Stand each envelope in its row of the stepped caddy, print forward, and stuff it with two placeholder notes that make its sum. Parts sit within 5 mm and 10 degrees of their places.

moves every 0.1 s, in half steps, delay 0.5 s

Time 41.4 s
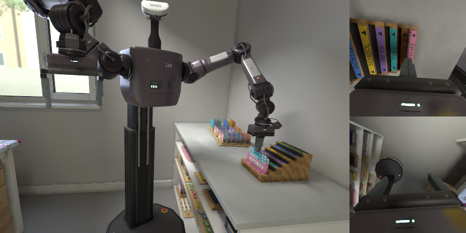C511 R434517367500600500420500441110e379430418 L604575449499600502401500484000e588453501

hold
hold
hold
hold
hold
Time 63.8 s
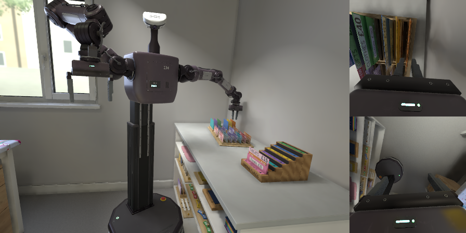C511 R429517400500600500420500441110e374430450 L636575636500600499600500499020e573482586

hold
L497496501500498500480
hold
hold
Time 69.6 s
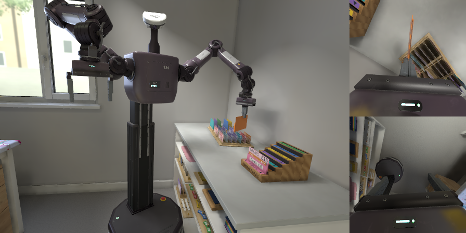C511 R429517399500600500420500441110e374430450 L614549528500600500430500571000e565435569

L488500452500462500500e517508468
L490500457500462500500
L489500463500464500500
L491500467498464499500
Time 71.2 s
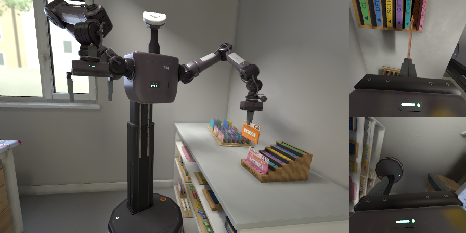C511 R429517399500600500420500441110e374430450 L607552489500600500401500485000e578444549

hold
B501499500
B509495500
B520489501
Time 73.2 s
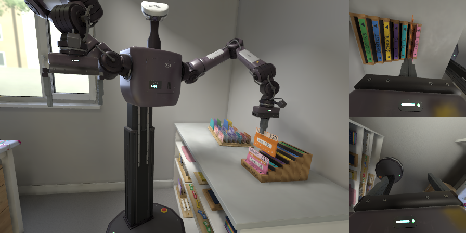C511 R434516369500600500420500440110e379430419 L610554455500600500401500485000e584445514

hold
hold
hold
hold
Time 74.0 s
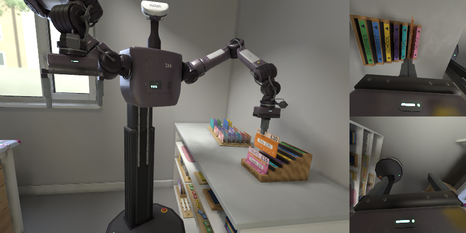C511 R434517367500600500420500440110e379430418 L611554454500600500401500485000e584445514

L501536507
L502546510
L502542510
L502536505
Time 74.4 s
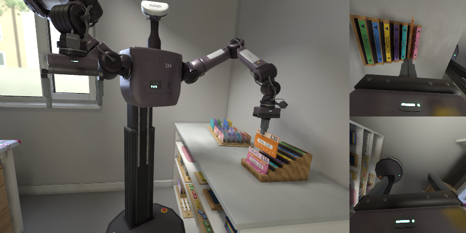C511 R434517368500600500420500440110e379431419 L611554454500600500401500485000e584445514

L501534503
L501534503
L499532502
L500528500
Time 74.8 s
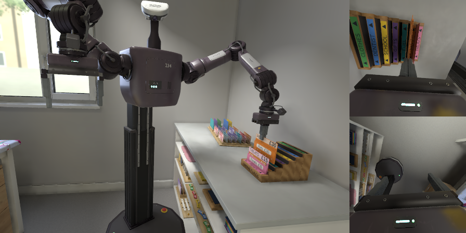C511 R434517368500600500420500440110e379431419 L611563456500600500401500485000e585448512

L499522502
L499516502
hold
L497500501
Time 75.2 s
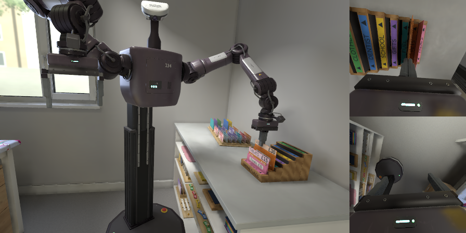C511 R434517368500600500420500440110e379431419 L612572456500600500401500485000e588453509

hold
hold
L499500502500500500520
hold
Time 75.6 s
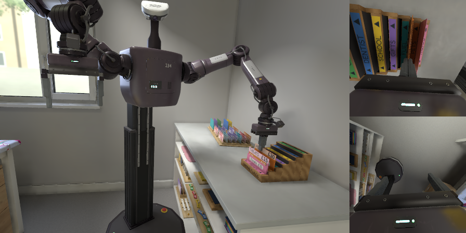C511 R434517368500600500420500440110e379431419 L612576456500600500401500485000e589455508

hold
hold
hold
L499498502
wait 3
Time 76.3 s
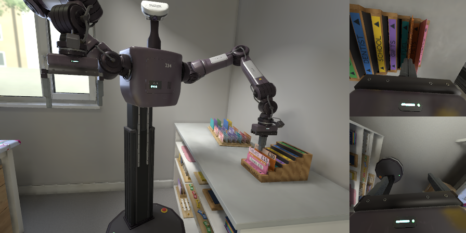C511 R434517368500600500420500440110e379431419 L612576456500600500401500485007e589455508

hold
hold
hold
hold
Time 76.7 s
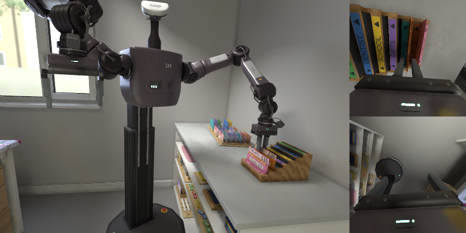C511 R434517368500600500420500440110e379431419 L612576456500600500401500485020e589455508

hold
hold
hold
hold
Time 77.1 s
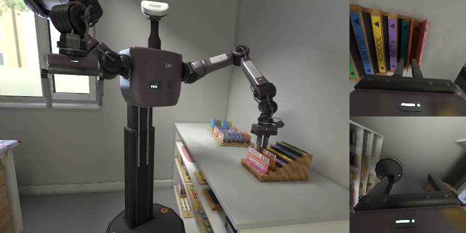C511 R434517368500600500420500440110e379431419 L612576456500600500401500485020e589455508

L499486502
L498474504
L497466510
L499466521
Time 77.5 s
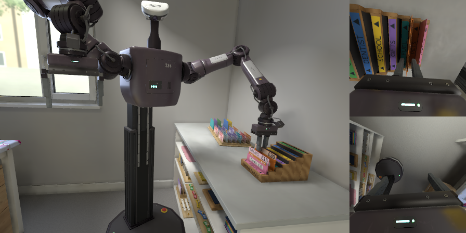C511 R434517368500600500420500440110e379431419 L612576456500600500401500485020e589455508

L504472551
L506482580
L504492597500502500500e485500582
L505498605500504500500e479502581
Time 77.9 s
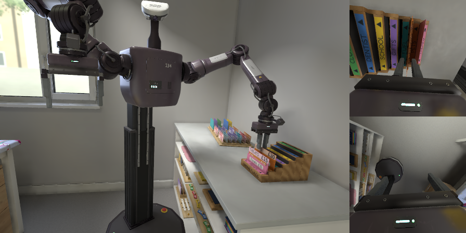C511 R434517368500600500420500440110e379431419 L612572456500600500401500485020e588454509

L505500605500504500500e474502576
L505504605500504500500e471494564
L505504605502504501500e468480547
L504504606502504501500e466472533
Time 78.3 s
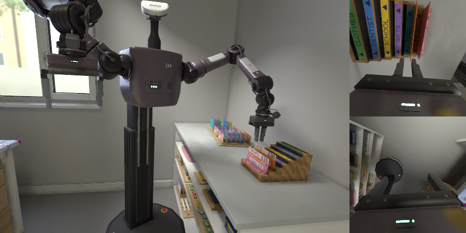C511 R434517367500600500420500440110e379431419 L613567469500600500401500485020e586452521

L504504606e466468524
L502506607501502498500e470470517
L504506606501504498500
L504504606
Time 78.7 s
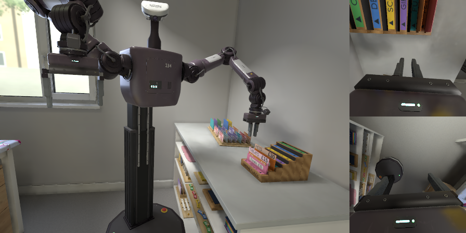C511 R434517368500600500420500440110e379430418 L614568492500600499401500488020e580451539

L504504606500502500500
L505504605500504500500
L505504605
L505504605500504500500
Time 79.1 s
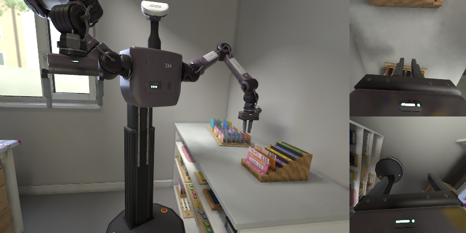C511 R434517368500600500420500440110e379431418 L615570518500600500400500492020e571444545

L505504605
L503504604501502498500
L503506604501504498500
L503506604502504501500
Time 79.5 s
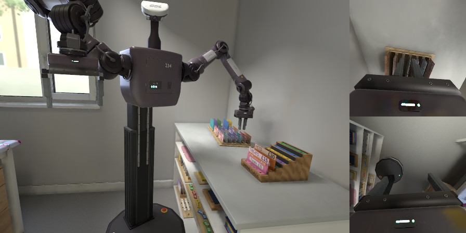C511 R434517368500600500420500440110e379431418 L616571538500600499400500494020e568442547

L505504605502504501500
L506506603500504500500
L505510600501504498500
L501512594501504498500
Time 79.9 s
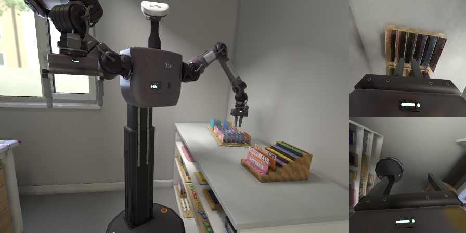C511 R434517368500600500420500440110e379431418 L617572564500600499400500497020e567444551

L502514579
L502516561
L501516536
L498512517
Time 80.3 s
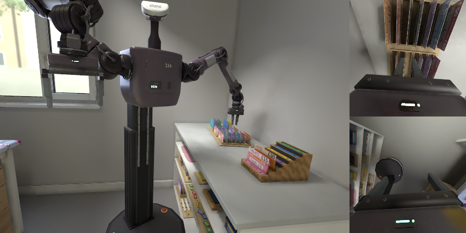C511 R434517368500600500420500440110e379431418 L619574587500600500400500500020e569451554

L497506507
hold
hold
hold
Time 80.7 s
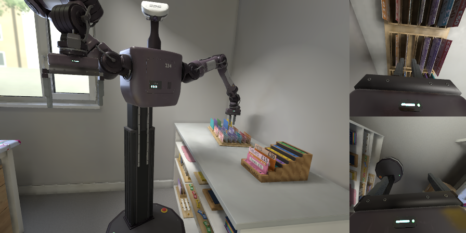C511 R434517368500600500420500440110e379431418 L619578600500600500400500501020e570458557

hold
L500504500
L502512501
L502520501
L500524500
L500520500
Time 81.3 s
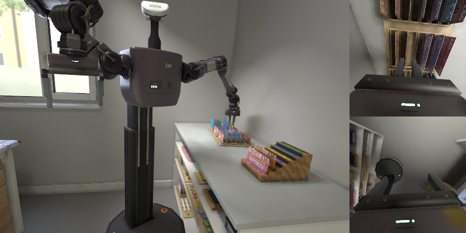C511 R434517368500600500420500440110e379431418 L619579601500600500400500501020e571461558

L497510501
L497502501
hold
L498498499500500500480
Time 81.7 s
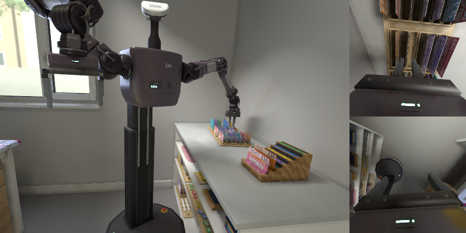C511 R434517368500600500420500440110e379430418 L620582601500600500400500501020e572464558

hold
hold
hold
L497498501
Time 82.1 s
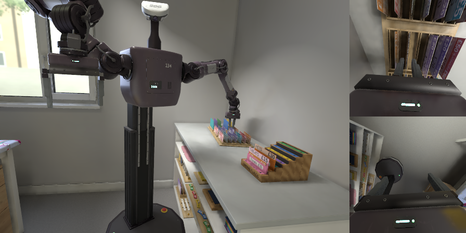C511 R434517368500600500420500440110e379430418 L620585601500600500400500501020e572466558

hold
hold
hold
hold
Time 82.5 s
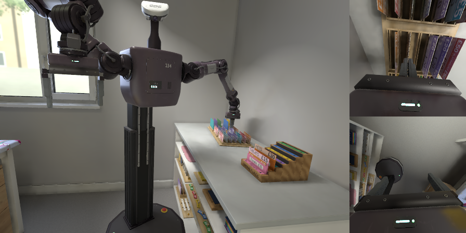C511 R434517368500600500420500440110e379430418 L620585601500600500400500501000e573466558

hold
hold
L496498498
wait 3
L497484501
L497468501
L495440496
L496420485
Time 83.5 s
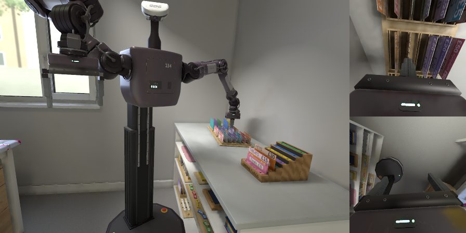C511 R434517368500600500420500440110e379430418 L620585601500600500400500501000e573466558

L494414462
L492422434e482420464
L492444412500498500500
L489468399500496500500
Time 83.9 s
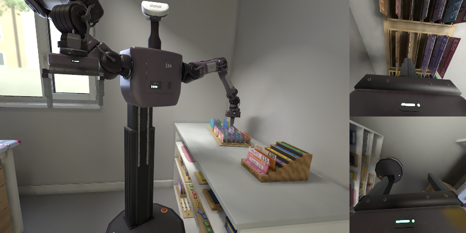C511 R434517368500600500420500440110e379431418 L620578601500600500400500501000e571460557

L489482393497496501500
L489488393497496501500
L489490395500496500500
L489488393500496500500
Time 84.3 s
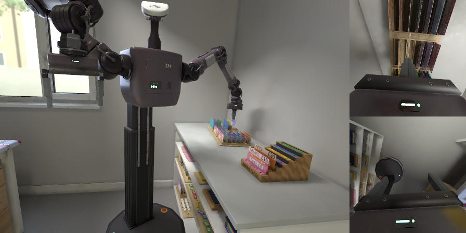C511 R434517368500600500420500440110e379431418 L619562588500600501400500500000e566443551

L490488391
L489490393498496499500e497482479
L488490392
L488490392500496500500
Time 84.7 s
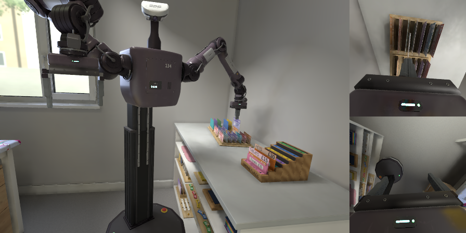C511 R434517368500600500420500440110e379431418 L618560567500600500400500497000e564436546

L489490393e505504498
L491490394499498502500e510512507
L489490393497496501500
L489490393
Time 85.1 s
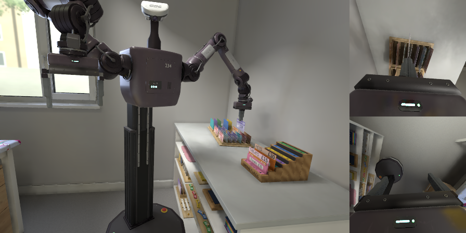C511 R434517368500600500420500440110e379430418 L616557539500600500400500494000e562430541

L489490393500496500500
L489490393500496500500
L489488393e533510458
L489488393498498499500e531508449
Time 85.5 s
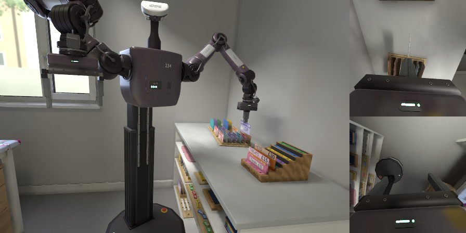C511 R434517368500600500420500440110e379431418 L614555518500600500400500492000e563431541

L489490393498496499500e530510441
L489490393500494500500e530512437
L489492393e533522440
L491494398498496499500e530524439
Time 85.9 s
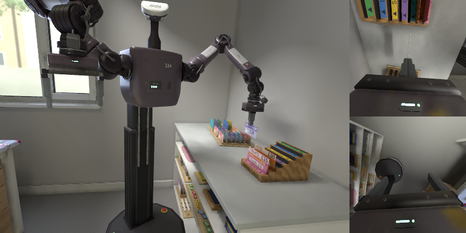C511 R434517368500600500420500440110e379431418 L613553494500600500401500489000e569434536

L491500413e524524445
L491502431e521524452
L494506457e514518467
L498508477e510514480
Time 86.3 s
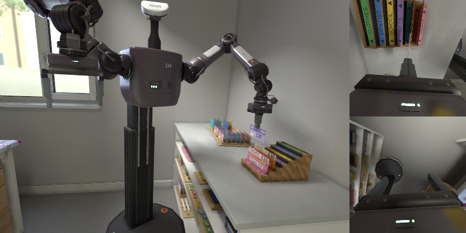C511 R434517368500600500420500440110e379430418 L611551470500600501401500486000e576436524

L499506493
hold
hold
hold
